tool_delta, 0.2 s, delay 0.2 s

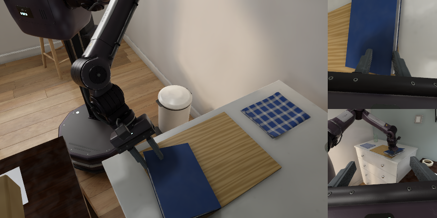R -639 271 622, 95 7 -29, -29 -4 -96, 110. L -25 544 318, 52 79 -34, -85 42 -32, 40. Camera 599, 1 73 68, 100 -2 0

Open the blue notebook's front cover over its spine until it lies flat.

R500500500500500500500 L514473475500500500499
